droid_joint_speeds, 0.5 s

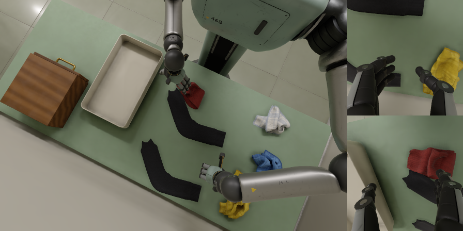R joints -28 13 -24 141 -3 -110 -55, 245 -138 886, 0 0 -100, 8 100 0, 126, tips 0 -76 145, 23 75 147, 0 74 147, -23 74 146. L joints 91 32 -119 88 -61 1 67, 551 212 886, 1 0 -100, -19 98 0, 45, tips 0 33 145, 23 -30 147, 0 -30 147, -23 -30 147. Torso joints 825. Base. Camera 508 -5 1783, -12 -6 -99, -46 89 0

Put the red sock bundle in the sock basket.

[0.21, 0.02, -0.45, -0.17, -0.20, -0.03, 0.71, 0.00, 0.000, 0.000, 0.000, 0.000, 0.000, 0.000, 0.000, 0.000, 0.000, 0.000, 0.000, 0.000, 0.00, 0.00, 0.00, 0.00, 0.00, 0.00, 0.00, 0.64, 0.000, 0.000, 0.000, 0.000, 0.000, 0.000, 0.000, 0.000, 0.000, 0.000, 0.000, 0.000, 0.000, 0.000, 0.000, 0.000]
